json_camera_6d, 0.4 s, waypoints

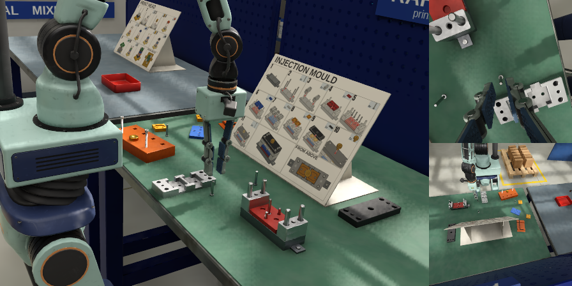R 1 51 1087, -8 92 38, -88 11 -46, 20. Base. Camera 548, 8 -92 -39
{"arm": {"position": [0.001, 0.051, 1.087], "rotation": [0.464, 0.375, -0.802, -0.882, 0.114, -0.457], "gripper": 0.020}, "base": [0.000, 0.000, 0.000]}

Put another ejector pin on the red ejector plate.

{"arm": {"position": [-0.002, 0.085, 1.102], "rotation": [0.464, 0.377, -0.802, -0.882, 0.113, -0.457], "gripper": 0.020}, "base": [0.000, 0.000, 0.000]}
